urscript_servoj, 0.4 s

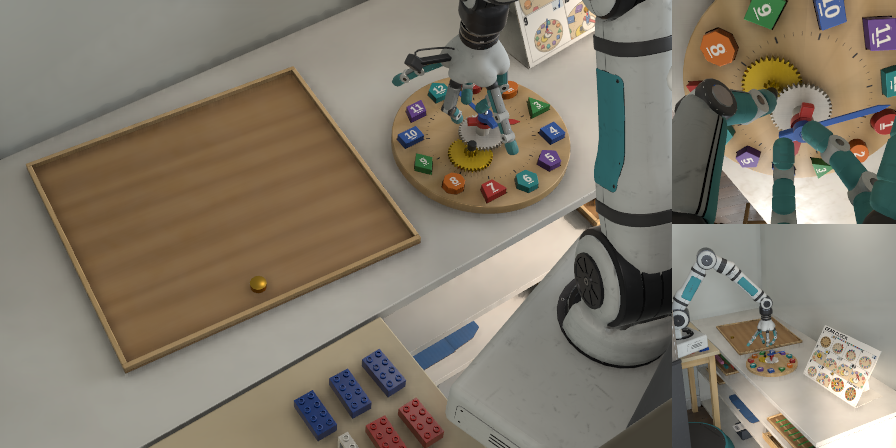R joints 34 23 113 0 44 57, 462 -269 124, 0 0 -100, -2 -100 0, 30, tips 0 -23 147, 112 -37 129, 13 19 147, -14 19 147, -111 -36 131. Torso joints 625. Base. Camera -101 772 1316, 38 -48 -79, -77 -64 2
servoj([0.5916, 0.4044, 1.9731, 0.0028, 0.7637, 0.9944])
rq_move(207)
set_thumb([0.000, -0.023, 0.147])
set_index([0.112, -0.037, 0.129])
set_middle([0.013, 0.019, 0.147])
set_ring([-0.014, 0.019, 0.147])
set_little([-0.111, -0.036, 0.131])
set_torso([0.625])
set_base([0.000, 0.000, 0.0000])

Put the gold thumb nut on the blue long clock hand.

servoj([0.5920, 0.4049, 1.9722, 0.0034, 0.7639, 0.9945])
rq_move(2)
set_thumb([0.000, -0.086, 0.148])
set_index([0.086, -0.028, 0.147])
set_middle([0.052, 0.072, 0.147])
set_ring([-0.052, 0.072, 0.147])
set_little([-0.086, -0.028, 0.146])
set_base([0.000, 0.000, 0.0001])
